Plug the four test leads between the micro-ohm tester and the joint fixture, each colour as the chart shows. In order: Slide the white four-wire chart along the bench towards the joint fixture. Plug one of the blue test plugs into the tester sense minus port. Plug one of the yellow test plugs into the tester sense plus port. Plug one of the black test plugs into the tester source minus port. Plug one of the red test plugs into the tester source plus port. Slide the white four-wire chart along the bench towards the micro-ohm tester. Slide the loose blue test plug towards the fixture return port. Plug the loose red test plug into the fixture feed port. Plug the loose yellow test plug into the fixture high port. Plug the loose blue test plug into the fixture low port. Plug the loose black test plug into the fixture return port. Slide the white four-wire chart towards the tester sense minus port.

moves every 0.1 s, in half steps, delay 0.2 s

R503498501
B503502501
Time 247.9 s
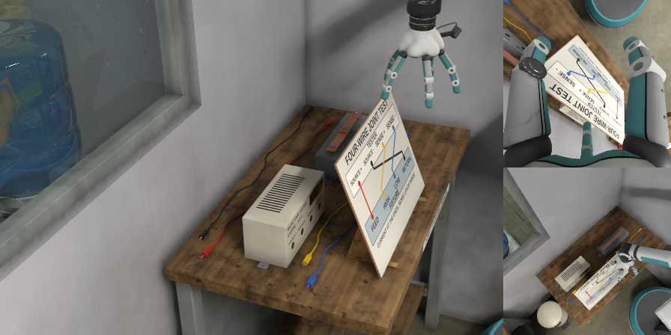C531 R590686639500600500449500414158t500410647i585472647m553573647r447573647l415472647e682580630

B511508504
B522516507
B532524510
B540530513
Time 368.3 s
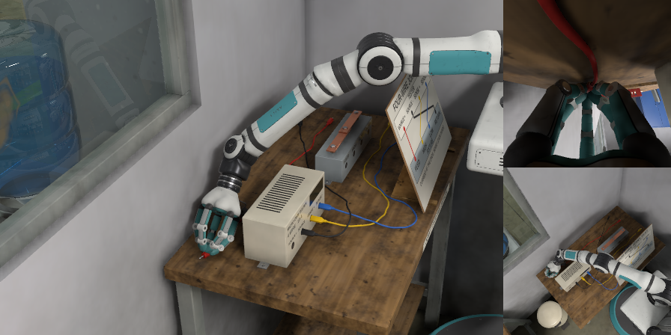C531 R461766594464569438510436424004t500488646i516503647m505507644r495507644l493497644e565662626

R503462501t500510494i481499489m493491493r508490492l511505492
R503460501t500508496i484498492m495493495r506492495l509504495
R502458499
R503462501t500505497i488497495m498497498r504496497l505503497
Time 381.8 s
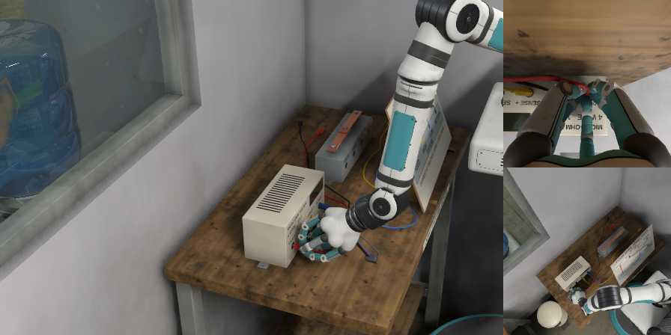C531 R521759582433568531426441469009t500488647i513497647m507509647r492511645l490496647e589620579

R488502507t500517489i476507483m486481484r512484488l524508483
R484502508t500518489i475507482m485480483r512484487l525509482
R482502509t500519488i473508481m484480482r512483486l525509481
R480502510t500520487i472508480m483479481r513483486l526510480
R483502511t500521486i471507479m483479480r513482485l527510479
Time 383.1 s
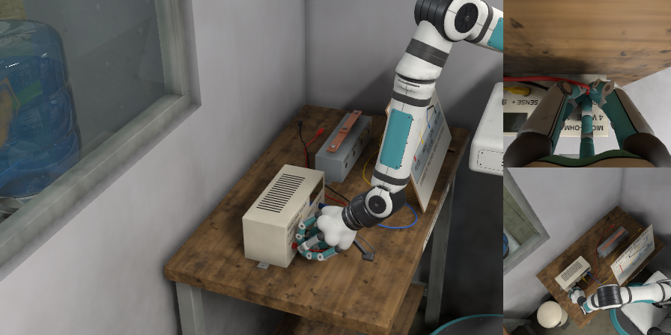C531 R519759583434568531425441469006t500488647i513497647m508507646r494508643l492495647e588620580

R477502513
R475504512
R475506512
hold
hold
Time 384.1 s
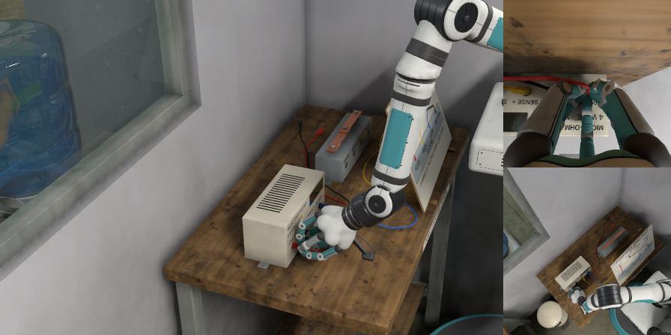C531 R519759583434568531425441469006t500488647i513498647m508507646r495508642l493495646e588620580

R506500500t500497497i496499494m498501495r498502499l499502495
Rt500486500i512493499m508514500r489514504l482496500
R508498499t500484500i516492500m510516501r488516504l480495501
R508492499t500483502i517492502m510516503l480495503
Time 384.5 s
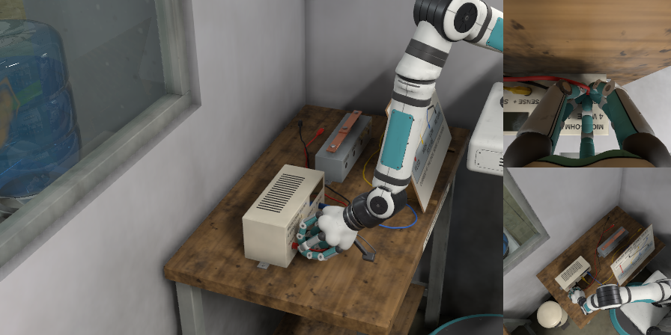C531 R519759583433568531426441469007t500487646i513498646m508508645r494508642l491496645e589620580

R506492500t500487501i509497502m505507502r496506502l491497502
R504492500i502499501m501502501l498499501
R504492500l501500500
R504486500
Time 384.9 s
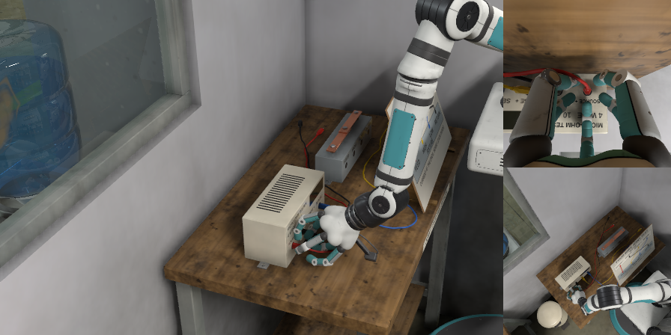C531 R521758582433568531425441469044t500469647i529490647m517524646r483523646l471491647e589619579

R506478500498500501500t500501500
R506468500496498500500t500503500
R508456503491496499500t500505500
R509444512489496498500t500505500
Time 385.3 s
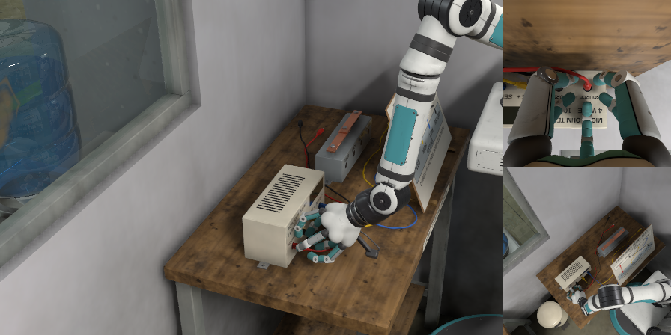C531 R521756582433568530425441469046t500465647i528491647m517524647r483523647l472491647e591616580

R509432522484496498500
R509420535481496497500
R510412548481498497500
R509410555480500497500
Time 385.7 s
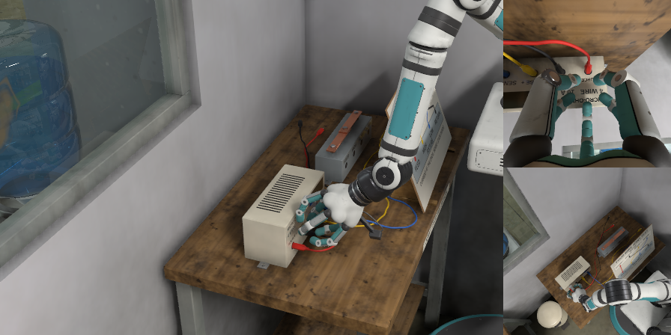C531 R523742584434572521426439473042t500471647i528491647m517524647r483523647l472491647e600600592

R508412559480500499500
R509412561483500500500
R511412560486500501500
R511412560486502503500
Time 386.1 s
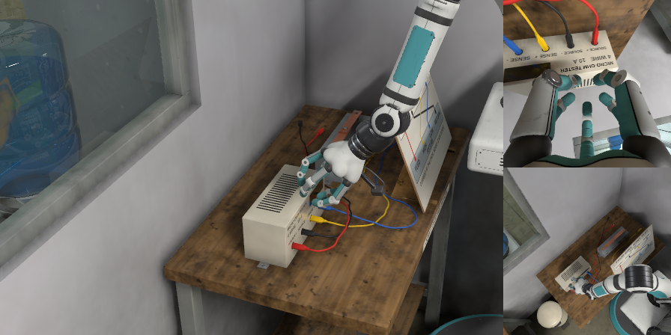C531 R525723596434575509425436482042t500471647i528491647m517524647r483523647l472491647e616586608

R511416562486506503500
R517422571487510501500
R522430577487512499500
R529444585486516497500
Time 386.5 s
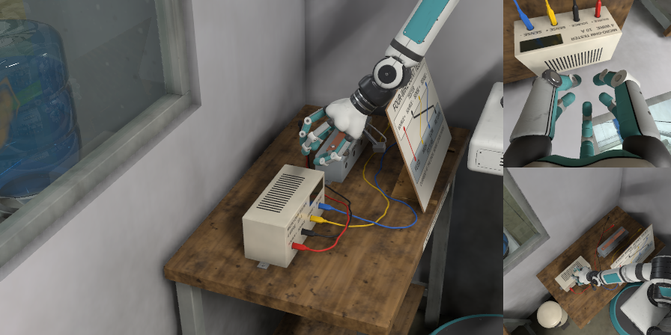C531 R527706607433574503426434489042t500471647i528491647m517524647r483523647l472491647e631580615

R533456590485518495500
R539468594487518494500
R542476597488518492500
R542480597490518491500
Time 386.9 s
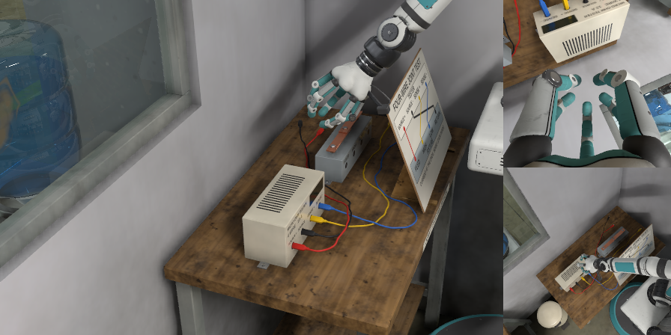C531 R533693625435576502424435505042t500471647i528491647m517524647r483523647l472491647e649577619

R540480598494516491500
R542480597498514490500
R544480597499512487500
R550482594500512483500
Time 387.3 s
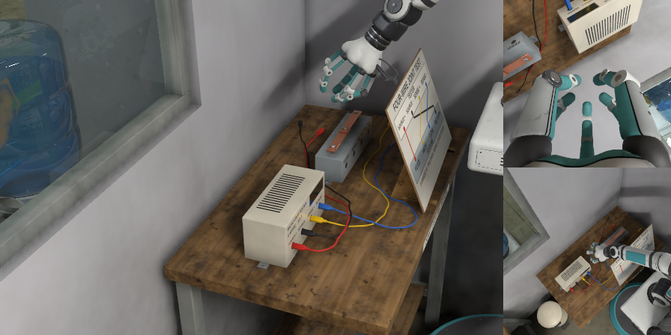C531 R542688645439580504422440519042t500471647i528491647m517524647r483523647l472491647e657577618

R558486589499512481500
R569492578500510478500
R578496568499510475500
R588502556498510473500
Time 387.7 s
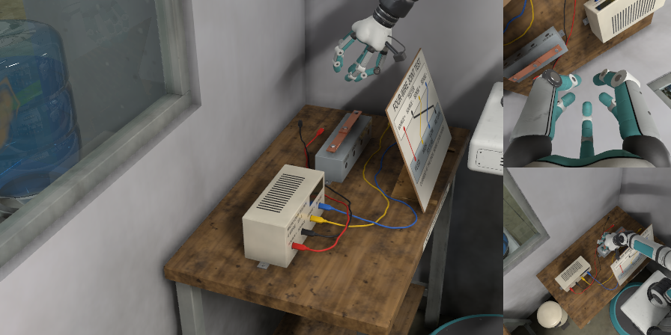C531 R554684665449586507418449526042t500471647i528491647m517524647r483523647l472491647e660577615

R593508545497510471500
R594512538495510470500
R594512536494512468500
R583512532495510470500
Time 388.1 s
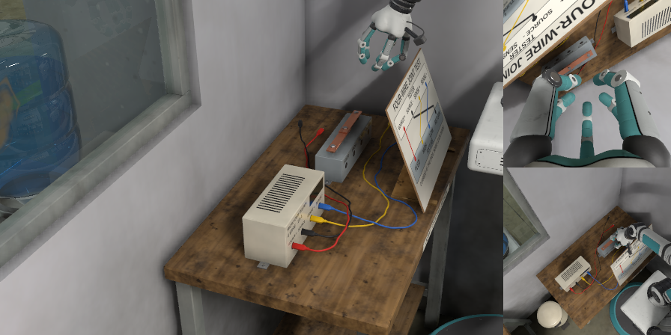C531 R573684677466594508412466533042t500471647i528491647m517524647r483523647l472491647e661577612

R571514528494508472500
R554514522492506475500
R536514516494504479500
R519512510497502486500
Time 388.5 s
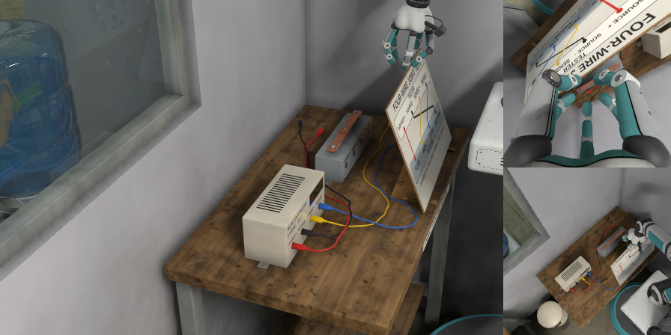C531 R592687683487599504410486541042t500471647i528491647m517524647r483523647l472491647e659577613

R508512503496500491500
hold
hold
hold
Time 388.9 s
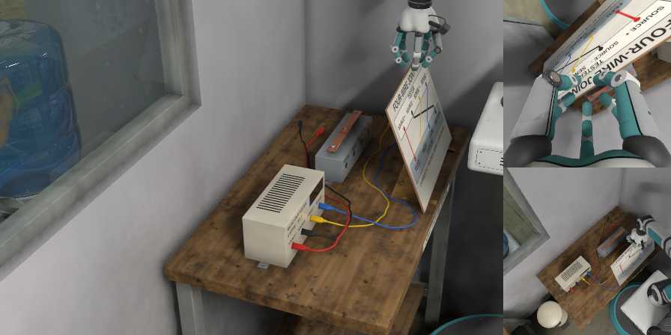C531 R598690685498600500410498543042t500471647i528491647m517524647r483523647l472491647e655577617

hold
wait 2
R500502500
hold
hold
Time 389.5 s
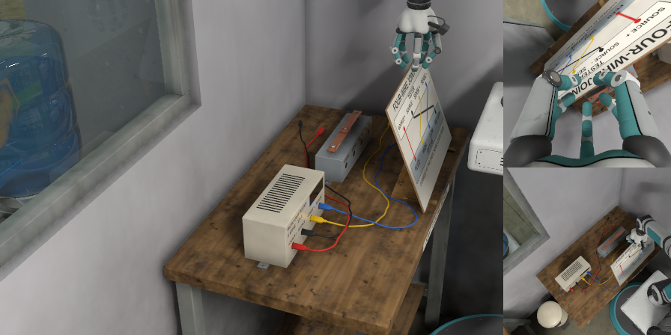C531 R598690685499600500410499543042t500471647i528491647m517524647r483523647l472491647e655577617

hold
R496508501500498500500t500497500i502500500m502502500r498502500l497499500
R492520501501496497500t500493500i506499500m504505500r496505500l494498500
R489528500501494497500t500492500i507498500m504506500r495506500l493498500
R491530499
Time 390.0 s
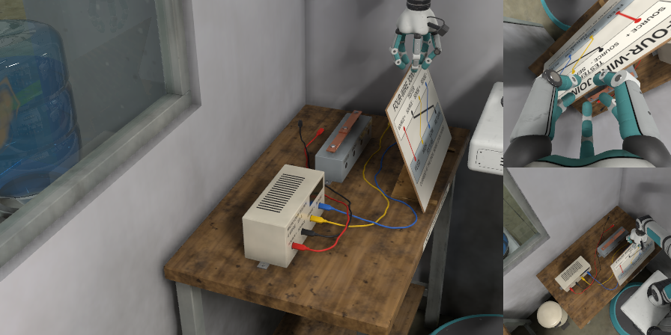C531 R597691685499600500409499542043t500471647i528491647m517524647r483524647l472491647e654577618

R496532500500498500500
R500532500500498500500t500503500i497501500m498497500r502498500l502501500
R502530499t500506500i494502500m497495500r504495500l505502500
R502524499m497495500
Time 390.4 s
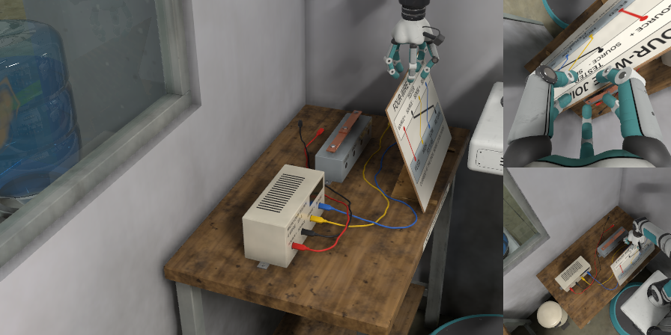C531 R595698685500600500408500540057t500463647i535489647m521530647r478529647l465489647e651577623

R501514502t500506500i494502500m496495500r504495500l505501500
Rt500506500i494502500m496495500r504495500l505501500
Rt500506500i494502500m496495500r504495500l505501500
R502498499t500506500i494502499m496495499r504495499l505502500
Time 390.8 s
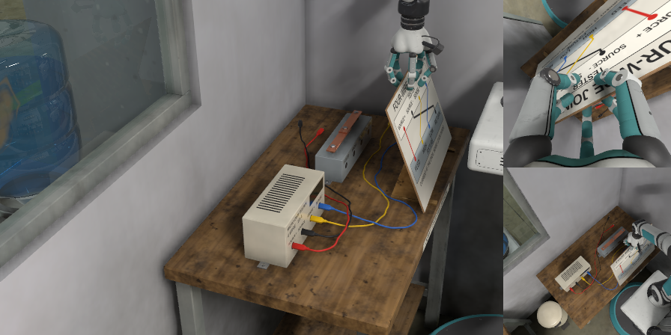C531 R595703685500600500408500539045t500469647i529491647m518525647r482525647l470490647e648577625

Rt500506500i493502499m496495499r504495499l505502500
Rt500506500i494502500m497495500r503495500l505502500
Rt500506500i495502500m497496500r503496500l505502500
Rt500506500i494503500m497496500r503496500l505502500
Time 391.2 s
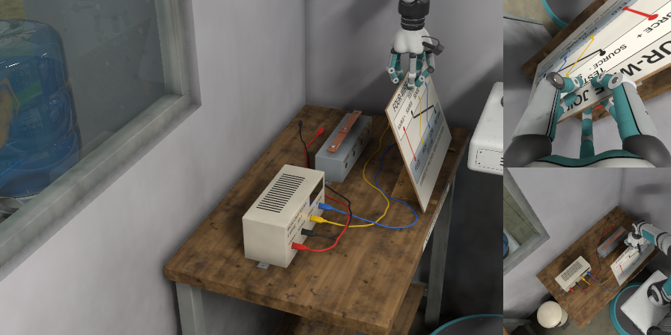C531 R595703685500600500408500539030t500477647i523492647m513519647r487519647l476492647e648577625

Rt500506500i494503499m497495500r503495500l505502500
Rt500506500i494503499m497496500r503496500l506502500
Rt500506500i493503499m500499500r500499500l506502500
Rt500506500m500500499r500500499l506503499
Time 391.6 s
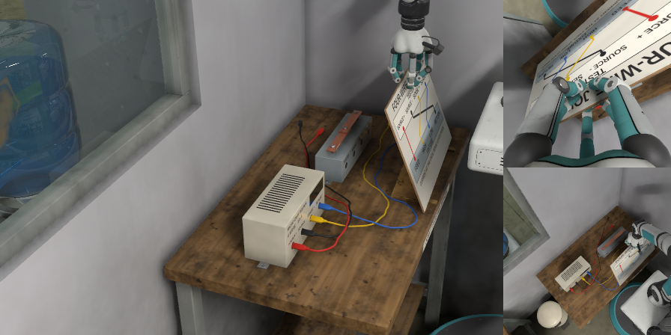C531 R595703685500600500408500539018t500484647i517494648m510514647r490515647l481494647e648577625

Rt500506500i494504499l507503499
Rt500506499i493504499l507503499
Rt500505499i492504499l507503499
Ri491504500l508503500
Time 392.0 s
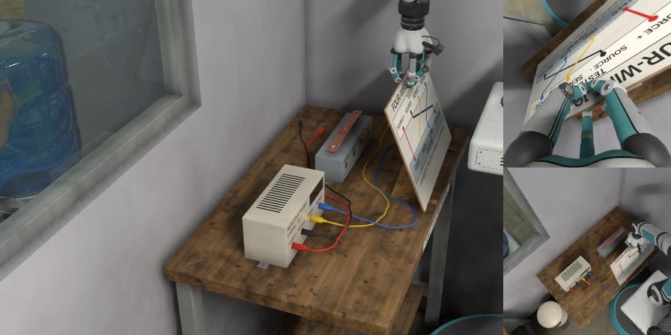C531 R595703685500600500408500539015t500491648i513495648m510515647r490515647l486495648e648577625

Ri491503500m499497499r501497499l510503501
Rt500506496i490504493m497493496r503493496l508503494
Ri491504492
Ri492504492l507503493
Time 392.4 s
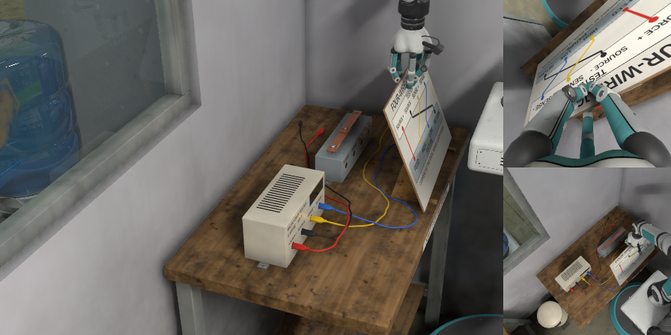C531 R595703685500600500408500539016t500492649i510496652m510517648r490517648l489496651e648577625

Rr503493497l507503495
Rm497494497
R499498496i492504495l507503496
R495498487
